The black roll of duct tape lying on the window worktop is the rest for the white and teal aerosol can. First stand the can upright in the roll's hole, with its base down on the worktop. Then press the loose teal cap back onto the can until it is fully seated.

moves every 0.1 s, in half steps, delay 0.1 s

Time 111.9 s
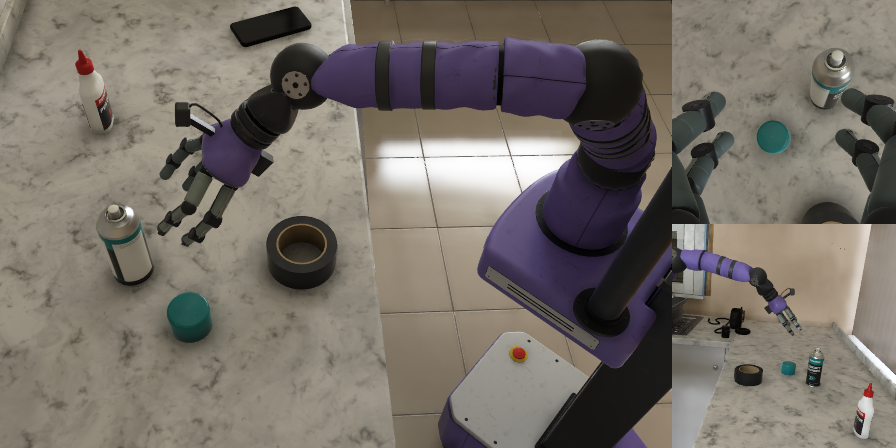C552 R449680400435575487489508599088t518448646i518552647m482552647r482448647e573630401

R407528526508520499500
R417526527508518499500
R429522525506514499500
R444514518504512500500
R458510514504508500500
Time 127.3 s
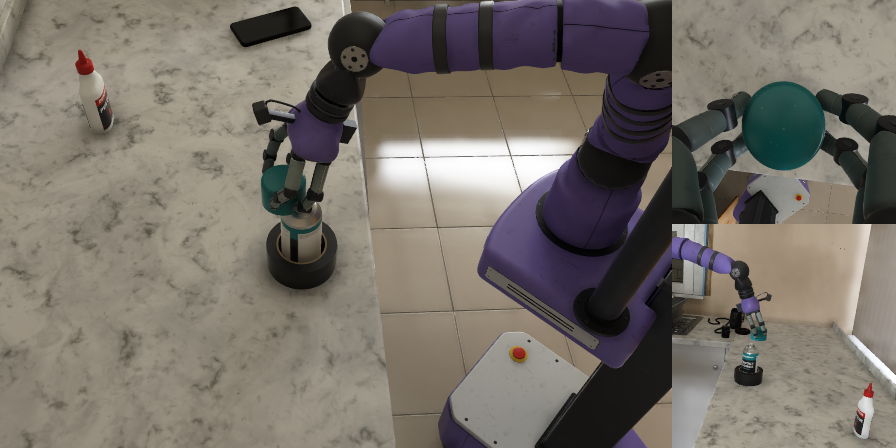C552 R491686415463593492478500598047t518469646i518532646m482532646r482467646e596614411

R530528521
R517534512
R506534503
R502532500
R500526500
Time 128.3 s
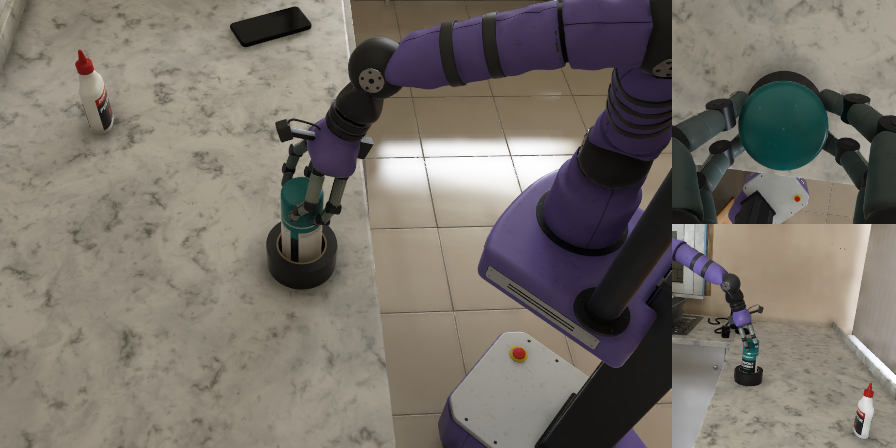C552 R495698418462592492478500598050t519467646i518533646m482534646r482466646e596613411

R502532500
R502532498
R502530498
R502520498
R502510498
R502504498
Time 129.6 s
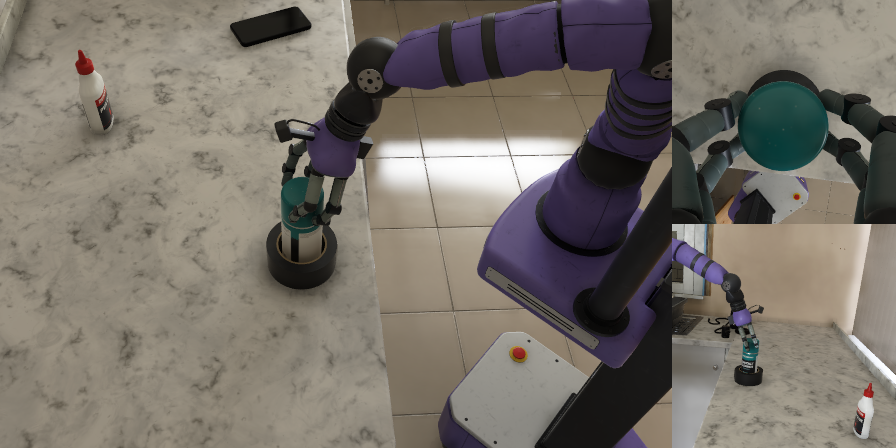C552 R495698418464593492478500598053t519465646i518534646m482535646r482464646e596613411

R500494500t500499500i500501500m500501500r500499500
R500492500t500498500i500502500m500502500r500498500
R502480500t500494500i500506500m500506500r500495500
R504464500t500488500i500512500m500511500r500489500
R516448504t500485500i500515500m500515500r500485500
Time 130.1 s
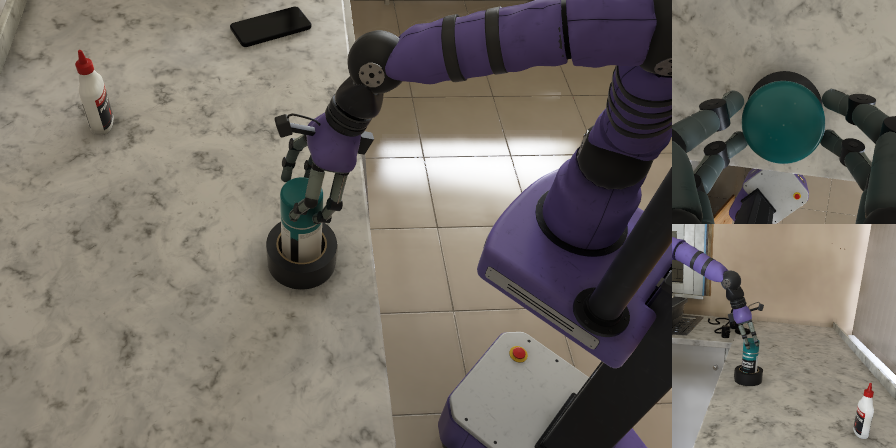C552 R496693418463593492478500598067t519458647i518541646m482541646r482458646e598612412

R532438505t500484500i500517500m500517501r500483500
R543442509r500489500
R547452511m500506500
R547458511
R547462511e548490523
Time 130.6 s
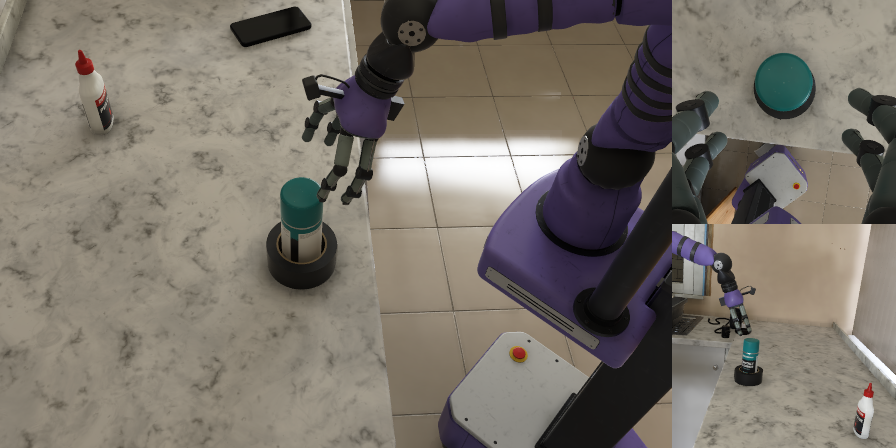C552 R507678420463592492478500598099t519442647i518557646m482558647r482442647e612606424

R543468511e543500489
R528476505e528504479
R512490501
hold
hold
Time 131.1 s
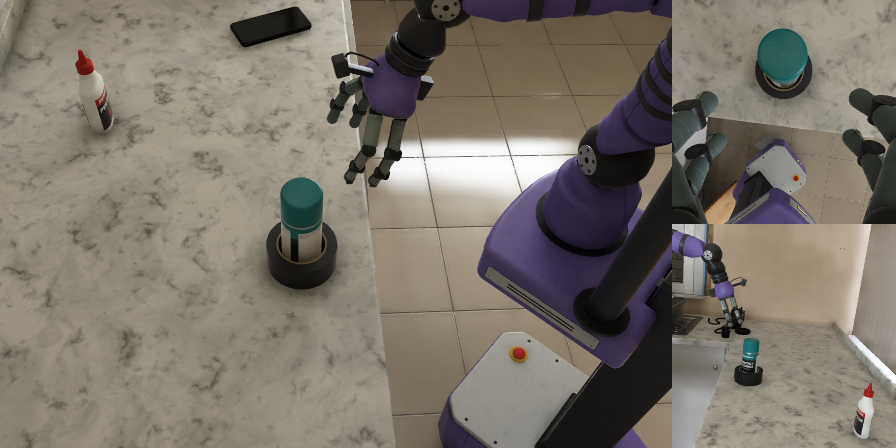C552 R513673422463593492478500598099t519442647i518558646m482558647r482442646e619606422

hold
hold
hold
hold
hold
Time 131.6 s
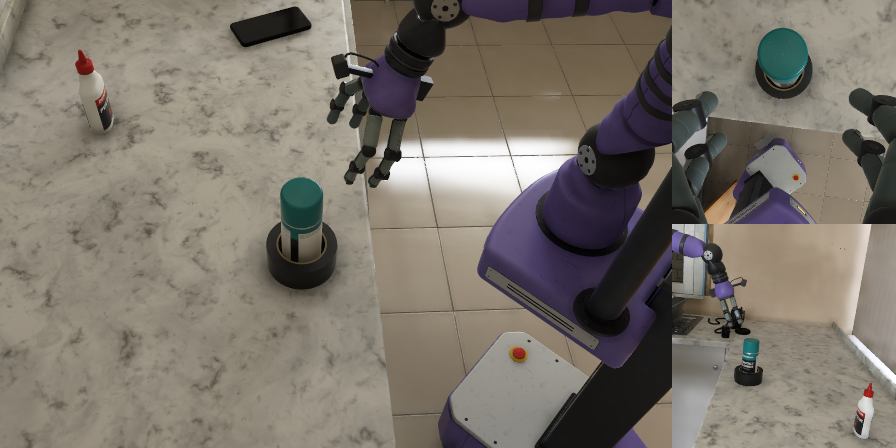C552 R513673422463593492478500598099t519442647i518558646m482558647r482442646e619606422

hold
hold
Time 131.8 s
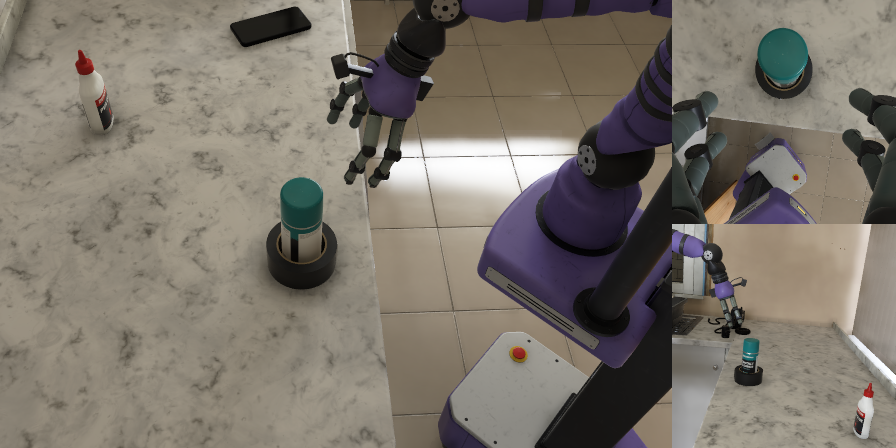C552 R513673422463593492478500598099t519442647i518558646m482558647r482442646e619606422

R500498500
hold
R500500500
done
